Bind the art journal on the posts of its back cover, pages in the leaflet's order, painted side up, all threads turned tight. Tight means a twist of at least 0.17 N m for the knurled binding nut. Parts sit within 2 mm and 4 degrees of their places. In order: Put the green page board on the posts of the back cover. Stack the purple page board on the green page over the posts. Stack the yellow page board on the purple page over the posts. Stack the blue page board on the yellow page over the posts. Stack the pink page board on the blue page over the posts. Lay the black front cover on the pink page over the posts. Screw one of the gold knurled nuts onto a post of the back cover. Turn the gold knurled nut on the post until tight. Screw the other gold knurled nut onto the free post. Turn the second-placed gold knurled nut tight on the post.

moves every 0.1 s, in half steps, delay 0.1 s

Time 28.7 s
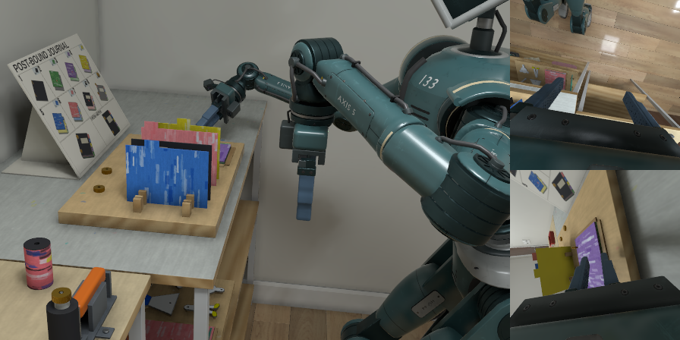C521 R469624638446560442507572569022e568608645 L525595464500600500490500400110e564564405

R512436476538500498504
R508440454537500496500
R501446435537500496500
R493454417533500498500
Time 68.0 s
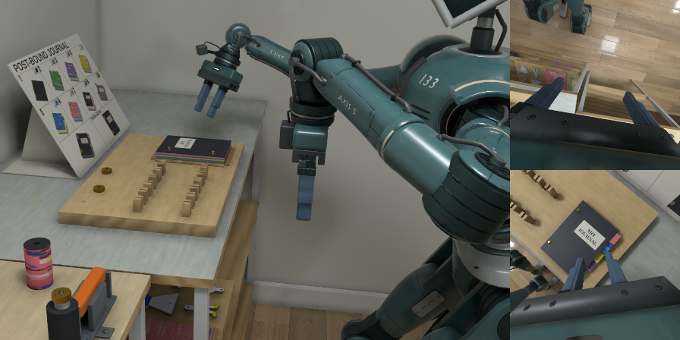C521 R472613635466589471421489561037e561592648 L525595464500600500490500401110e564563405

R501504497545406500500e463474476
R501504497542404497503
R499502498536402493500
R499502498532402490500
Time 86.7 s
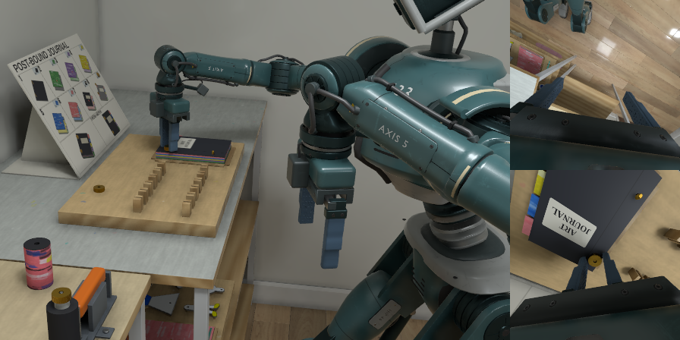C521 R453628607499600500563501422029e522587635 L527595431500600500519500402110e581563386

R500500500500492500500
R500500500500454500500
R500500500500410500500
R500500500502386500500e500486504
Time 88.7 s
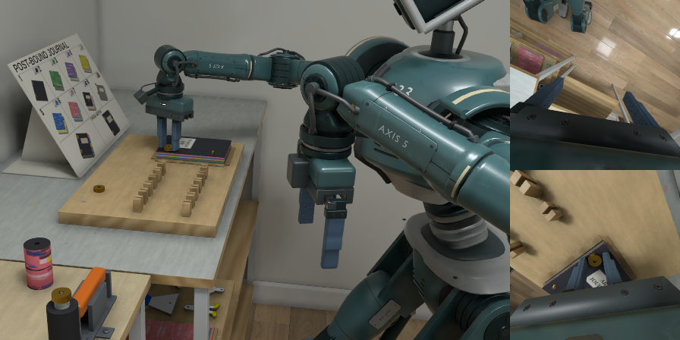C521 R453628608499600500405499531029e523582637 L527595431500600500519500402110e581563386

R500500498502382500500
R500500500502380500500
R500500500502380500500
R500500500500382500500
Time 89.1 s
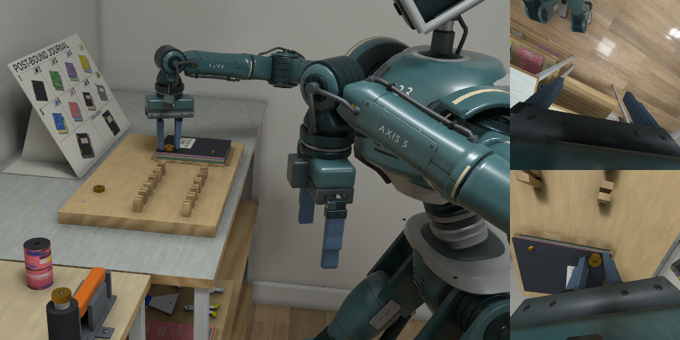C521 R453628607499600501409499458029e522582637 L527595431500600500519500402110e581563386

R500500500500390500471
R500500500500428500500
hold
hold
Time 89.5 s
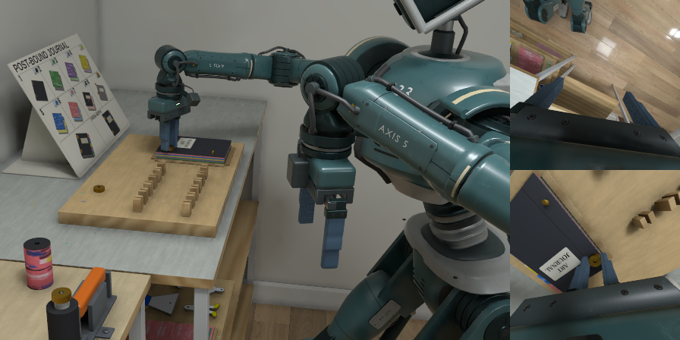C521 R453628607499600500452500412021e523581637 L527595431500600500519500402110e581563386

R500500500502508500500
R500500500500548500500
R500500500500590500500e500498500
R500500500498614500500
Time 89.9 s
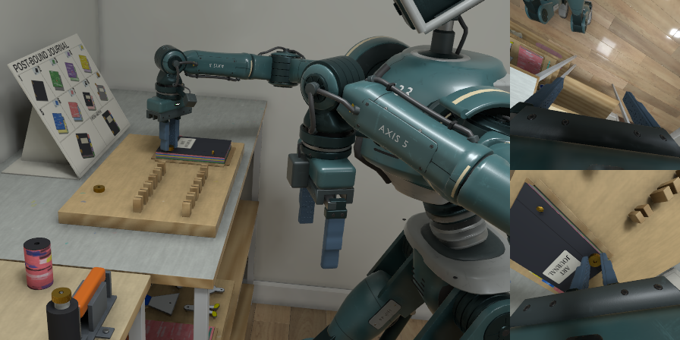C521 R453628607499600501434500425020e523581637 L527595431500600500519500402110e581563386

R500500500498618500500
R500500500498618500500
R500500500498618500500
R500500500498618500500
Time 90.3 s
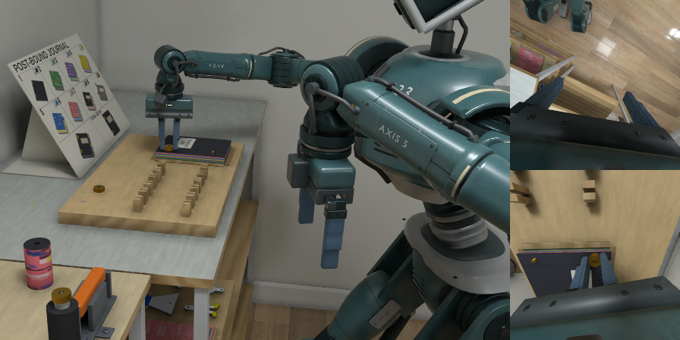C521 R453628607499600500400499510020e522582637 L527595431500600500519500402110e581563386

R500500500500620500500
R500500500500618500500
R500500500498618500500
R500500500498620500500
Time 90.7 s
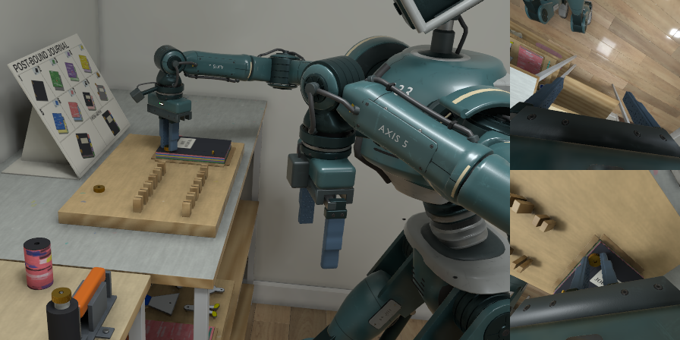C521 R453628607499600501442499581020e522583636 L527595431500600500519500402110e581563386

R500500500498620500500
R500500500498618500500
R500500500498618500500e498496500
R500500500498620500500
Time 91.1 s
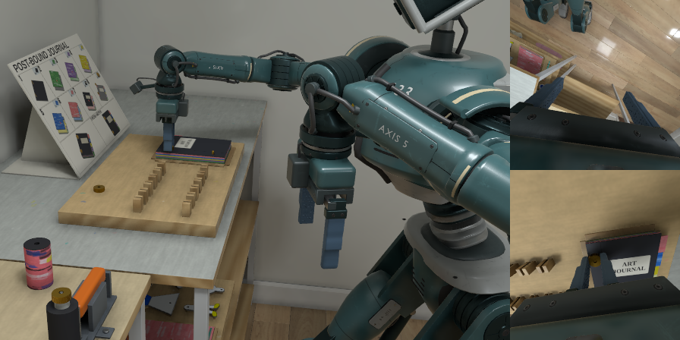C521 R453628607499600501523499597020e522583636 L527595431500600500519500402110e581563386

R500500500498620500500
R500500500498618500500
R500500500498618500500
R500500500498620502500
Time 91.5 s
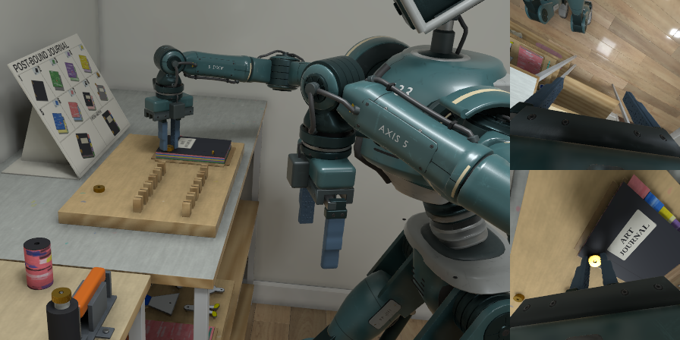C521 R453628607500600501583500556020e522584636 L527595431500600500519500402110e581563386

R500500500498618502500
R500500500498620500500
R500500500500620500500
R500500500500618500500
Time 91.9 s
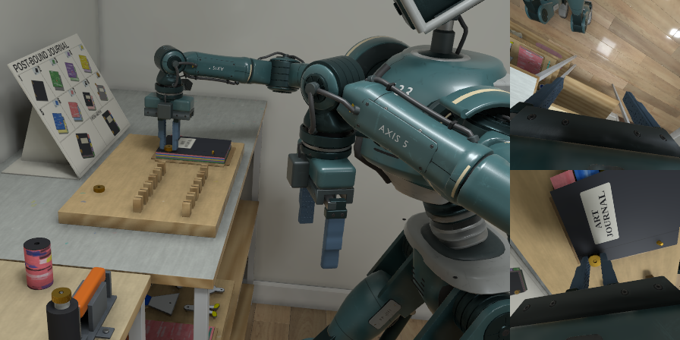C521 R453628607499600501593501464020e522585636 L527595431500600500519500402110e581563386

R500500500498610500500
R500500500500572500500
R498500500500530500500
hold
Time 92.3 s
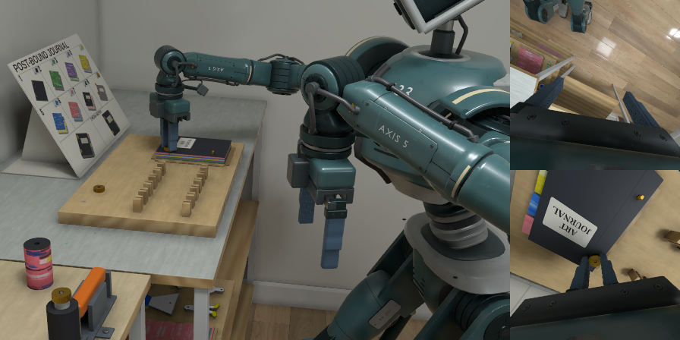C521 R453628607500600501563501422020e522586635 L527595431500600500519500402110e581563386

hold
R500500500500498500510
R500500500500498500509
R500500500
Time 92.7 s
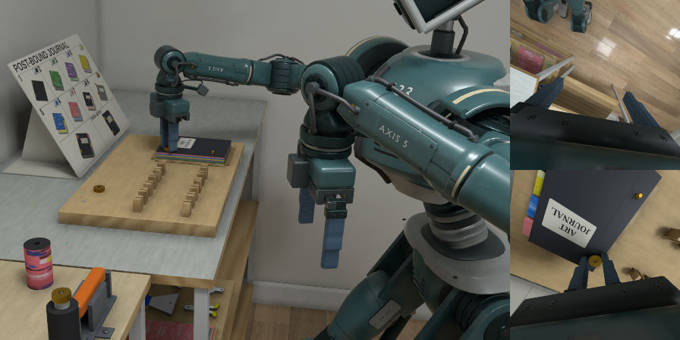C521 R453628607499600501562501422029e522586635 L527595431500600500519500402110e581563386

hold
R500500500500492500500
R500500500500454500500
R500500500500410500500
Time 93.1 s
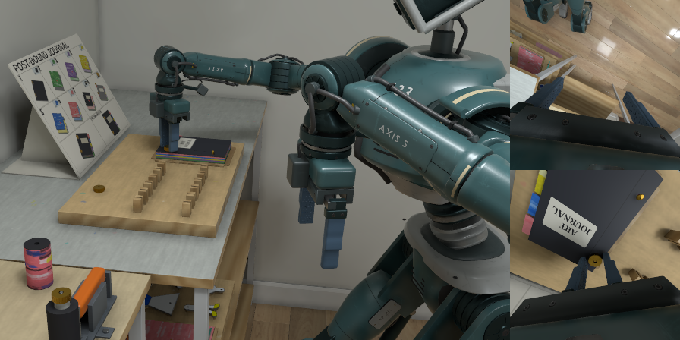C521 R453628607500600501566501425029e522586635 L527595431500600500519500402110e581563386

R500500500500386500500
R500500500502382500500
R500500500502382500500
R500500500500382500500
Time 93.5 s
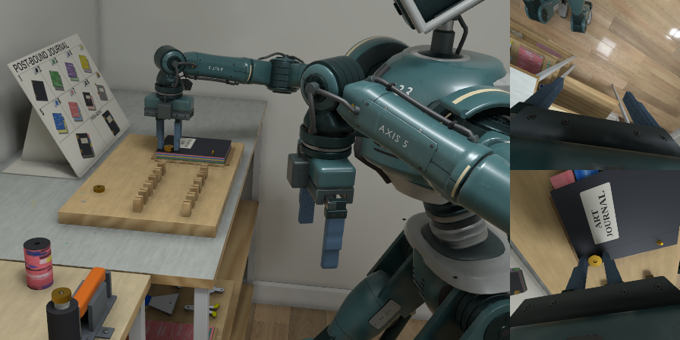C521 R453628607500600501600500495029e522585636 L527595431500600500519500402110e581563386

R500500500500384500500
R500500500500384500500
R500500500502382500500
R500500500502380500500
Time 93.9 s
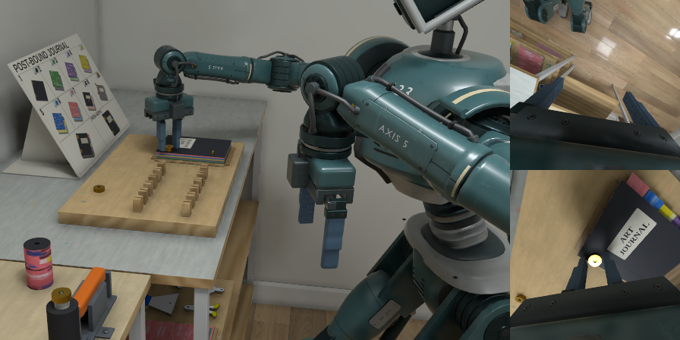C521 R453628607500600500570500571029e522584636 L527595431500600500519500402110e581563386

R500500500500382500500
R500500500500384500500
R500500500500382500500
R500500500500382500500
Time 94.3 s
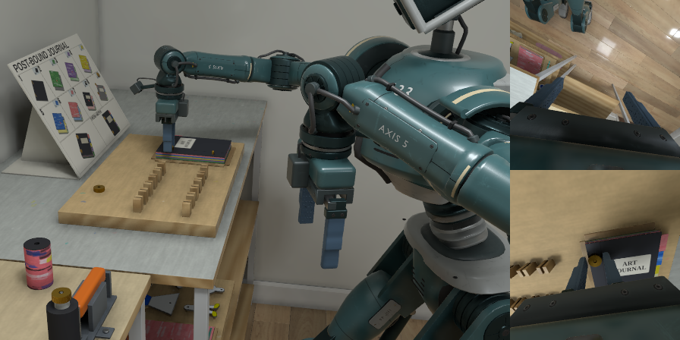C521 R453628607500600500482499598029e522583636 L527595431500600500519500402110e581563386

R500500500500382500500
R500500500502382500500
R500500500502382500500
R500500500500382500500
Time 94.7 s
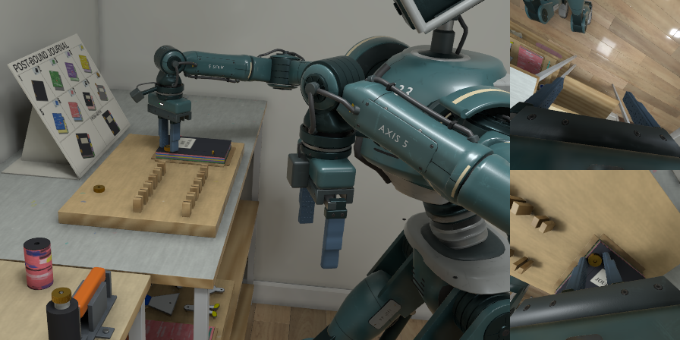C521 R453628607500600501420499561029e522583636 L527595431500600500519500402110e581563386

R500500500500382500500e502490504
R500500500500382500500
R500500500500384500500
R500500500502384500500
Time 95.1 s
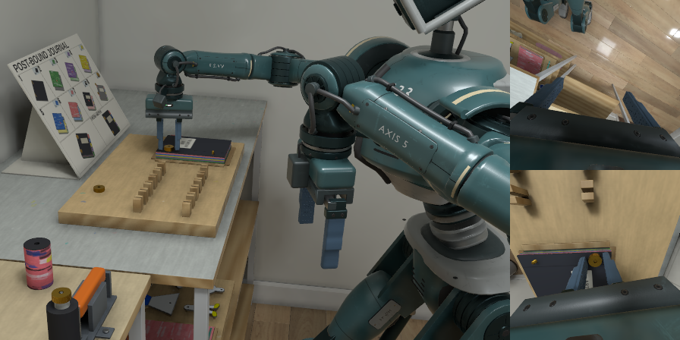C521 R453628607499600500402500481029e522581637 L527595431500600500519500402110e581563386

R500500500502382500500
R500500500500382500500
R500500500500382500500
R500500500502390500471
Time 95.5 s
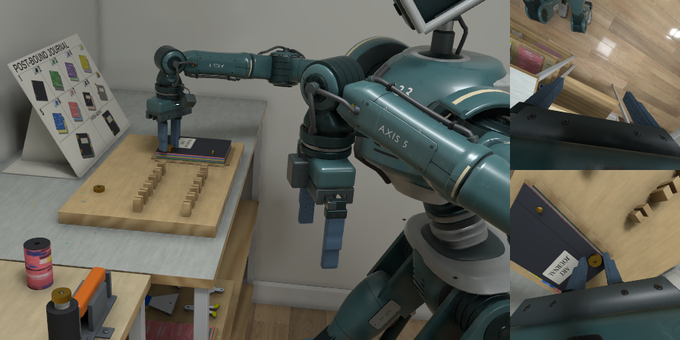C521 R453628607499600500449500414029e522581637 L527595431500600500519500402110e581563386

R500500500502428500500
R500500500500472500500
hold
R500500500500508500500
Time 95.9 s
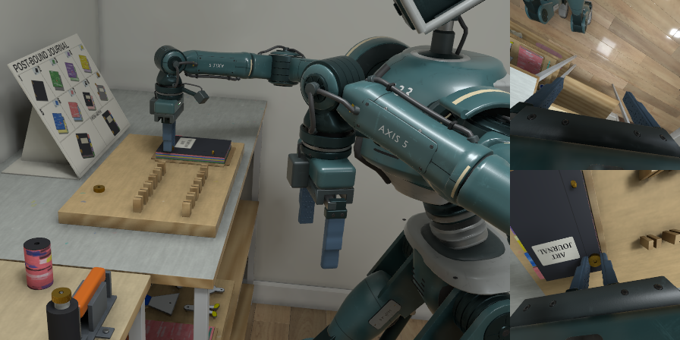C521 R453628607499600501489501401020e523581637 L527595431500600500519500402110e581563386

R500500500500546500500
R500500500498590500500
R500500500498614500500
R500500500498618500500
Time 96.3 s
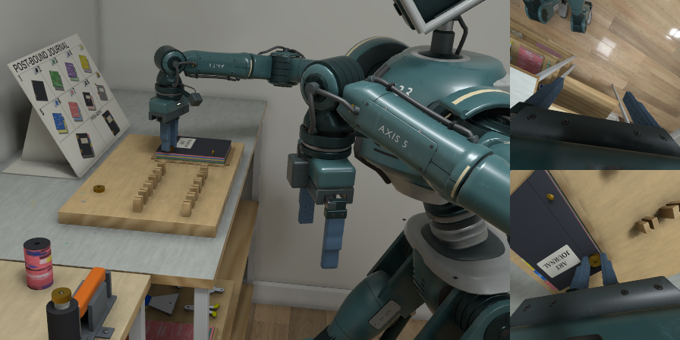C521 R453628607499600501441500420020e522581637 L527595431500600500519500402110e581563386

R500500500498618500500
R500500500498616500500
R500500500498618502500
R500500500498618502500e502498502
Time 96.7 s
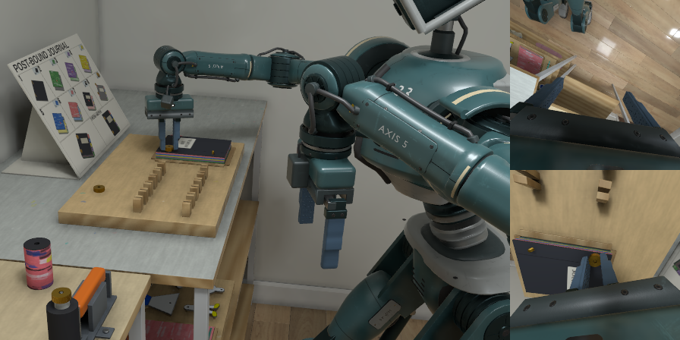C521 R453628607500600501400500491020e522582636 L527595431500600500519500402110e581563386

R500500500498618502500
R500500500498618500500
R500500500500618500500
R500500500500618500500
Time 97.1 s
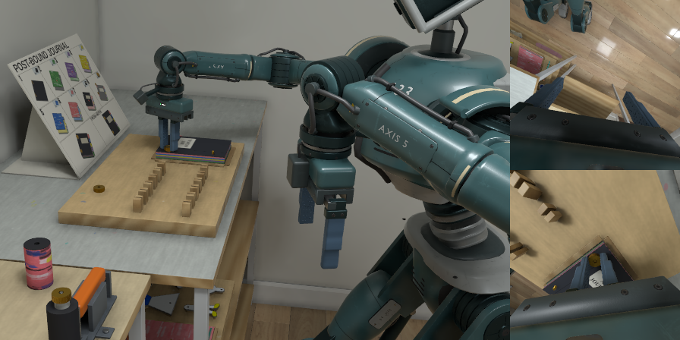C521 R453628607499600500420499561020e522582636 L527595431500600500519500402110e581563386

R500500500500618500500
R500500500498618500500
R500500500498616500500
R500500500498616500500
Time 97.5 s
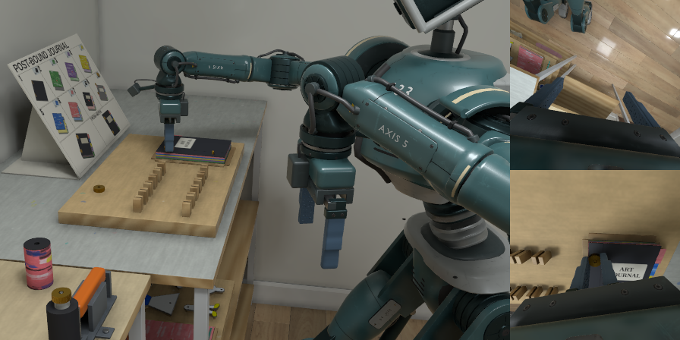C521 R453628607499600501493499600020e522583636 L527595431500600500519500402110e581563386

R500500500498618500500
R500500500498618500500
R500500500498618500500
R500500500498616500500
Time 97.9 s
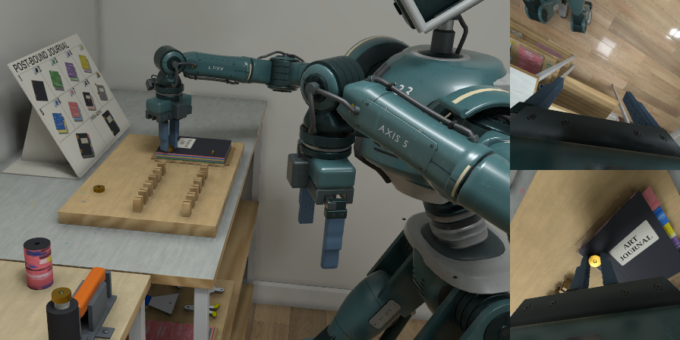C521 R453629607500600501577500564020e522585636 L527595431500600500519500402110e581563386

R500500500498618502500e504498504
R500500500498618502500
R500500500498618500500
R500500500498618500500
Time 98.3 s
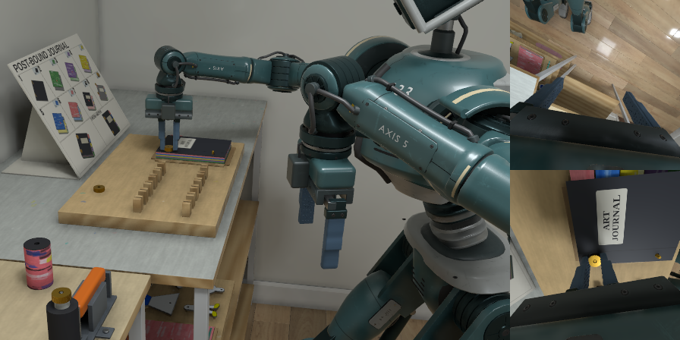C521 R453629607499600501600501496020e522585636 L527595431500600500519500402110e581563386

R500500500500618500500
R500500500500610500500
R500500500500570500500
R498500500500530500500
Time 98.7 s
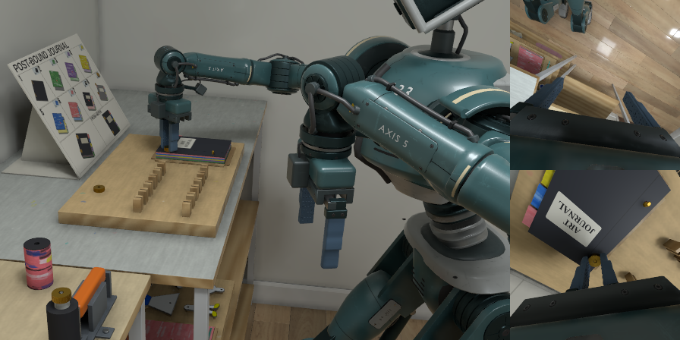C521 R453629607500600501565501424020e522586635 L527595431500600500519500402110e581563386

hold
hold
R500500500500498500510
R500500500500498500509
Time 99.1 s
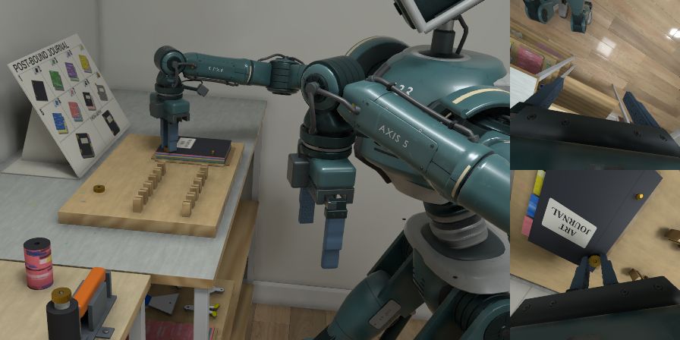C521 R453629607500600501563501422020e522586635 L527595431500600500519500402110e581563386

hold
hold
R500500500500492500500
R500500500500452500500
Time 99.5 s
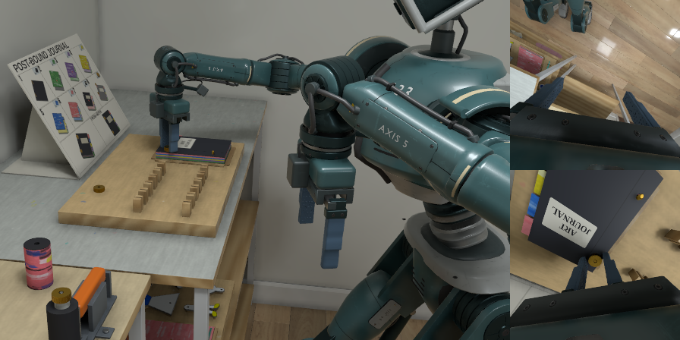C521 R453629607500600501564501423029e522586635 L527595431500600500519500402110e581563386

R500500500500410500500
R500498500500386500500
R500500500500380500500
R500500500502380500500
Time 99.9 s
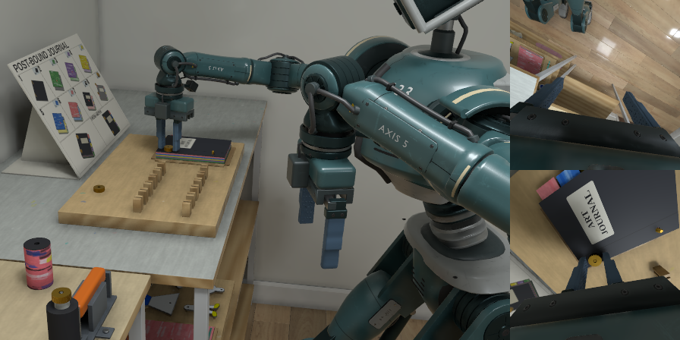C521 R453628607500600500599500487029e522585636 L527595431500600500519500402110e581563386

R500500500502382500500
R498500500500382500500
R500500500500382500500
R500500500500380500500
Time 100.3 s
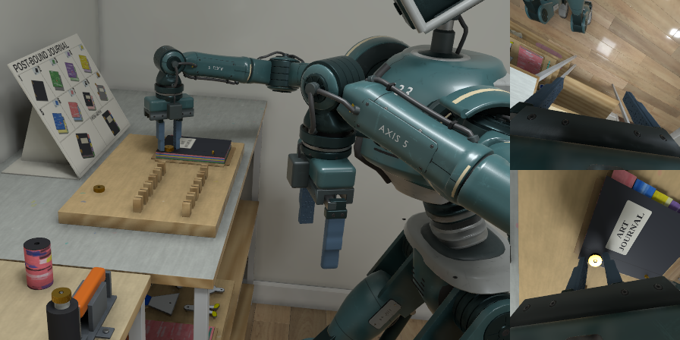C521 R453629607500600500582500558029e522584636 L527595431500600500519500402110e581563386

R500500500502380500500
R500500500502380500500
R500500500500380500500
R500500500500382500500
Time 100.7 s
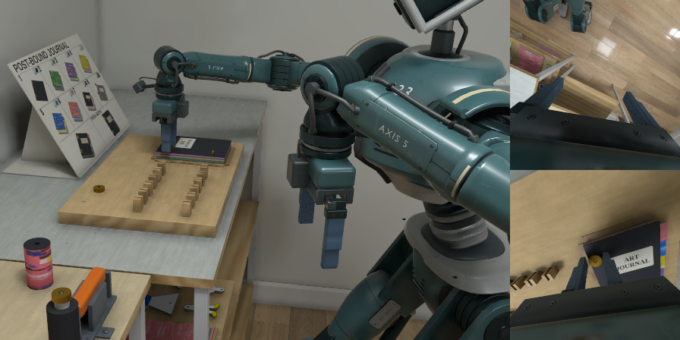C521 R453629607500600501510499600029e522584636 L527595431500600500519500402110e581563386

R500500500500380500500
R500500500500380500500
R500500500500382500500
R500500500502380500500
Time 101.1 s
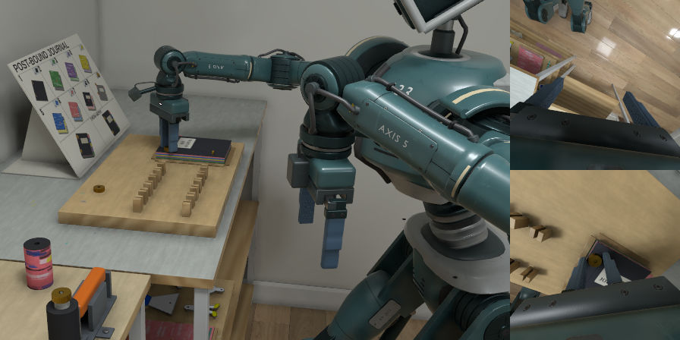C521 R453629607500600500424499565029e522583636 L527595431500600500519500402110e581563386

R500500500502380500500
R500500500500380500500
R500500500500380500500
R500500500500382500500e500490502
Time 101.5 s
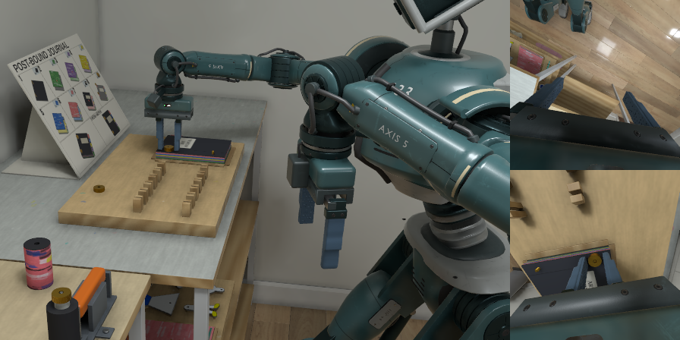C521 R453629608499600500401499485029e522582636 L527595431500600500519500402110e581563386

R500500500502388500471
R500500500500428500500
R500500500500472500500
hold
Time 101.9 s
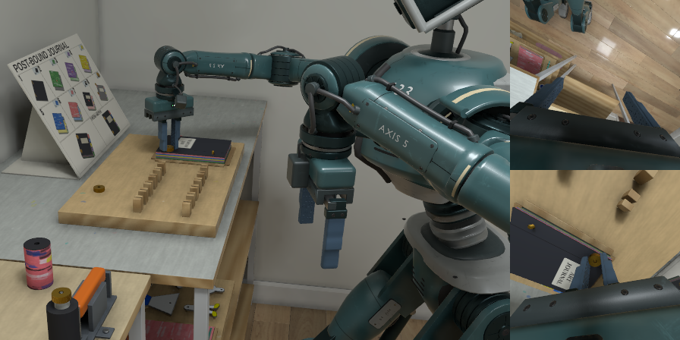C521 R453629607499600500423500437021e522581637 L527595431500600500519500402110e581563386

R500500500500508500500
R500500500500548500500
R500500500500590500500
R500500500500612500500
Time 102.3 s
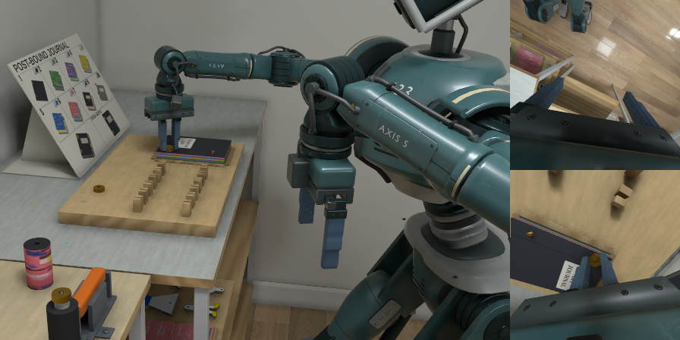C521 R453629607499600501411500455020e522581637 L527595431500600500519500402110e581563386

R500500500498618500500
R500500500498618500500
R500500500498620500500
R500500500500618500500
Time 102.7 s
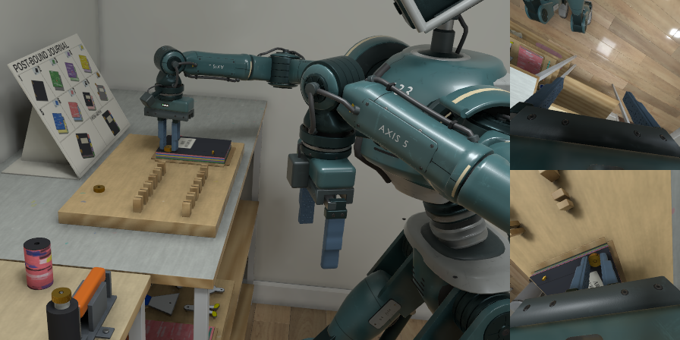C521 R453629607500600501407499537020e522582636 L527595431500600500519500402110e581563386

R500500500500618500500
R500500500500618500500
R500500500498618500500
R500500500498620502500
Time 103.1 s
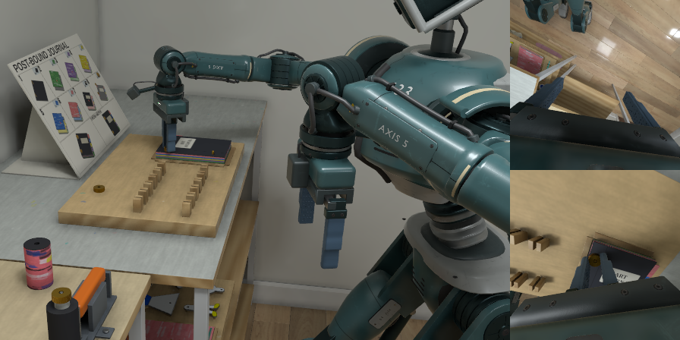C521 R453629607500600501466499594020e522583636 L527595431500600500519500402110e581563386

R500500500500618502500
R500500500500618500500
R500500500498618500500e498498500
R500500500498618500500
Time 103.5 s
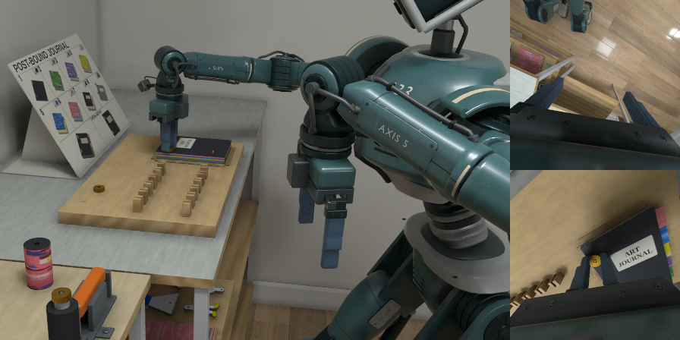C521 R453629607499600501557500582020e522584636 L527595431500600500519500402110e581563386

R500500500498618500500
R500500500498618500500
R500500500498620502500
R500500500498620502500
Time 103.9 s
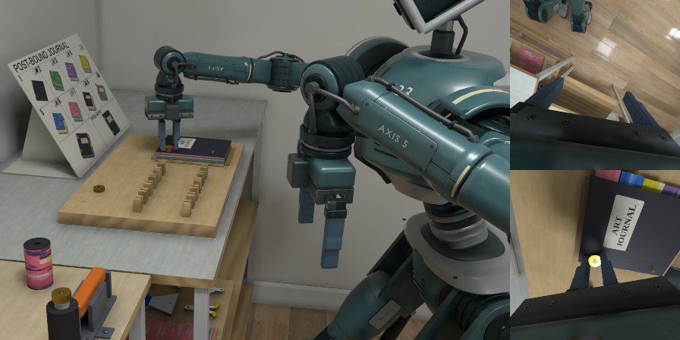C521 R453629607499600501599500512020e522585636 L527595431500600500519500402110e581563386

R500500500498612500500
R500500500500574500500
R500500500500532500500
hold
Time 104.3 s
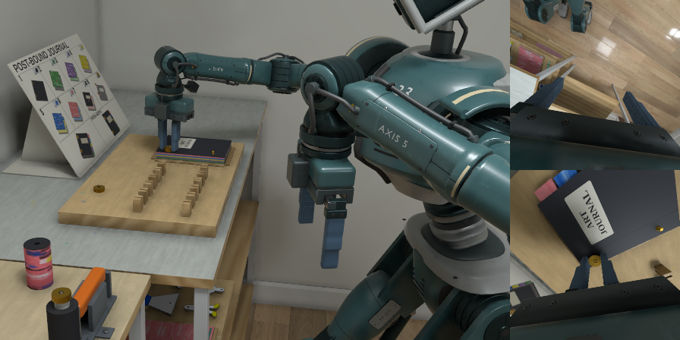C521 R453629607499600501592501461021e522585636 L527595431500600500519500402110e581563386

R500500500500504500500
hold
R500500500500502500515
hold
hold
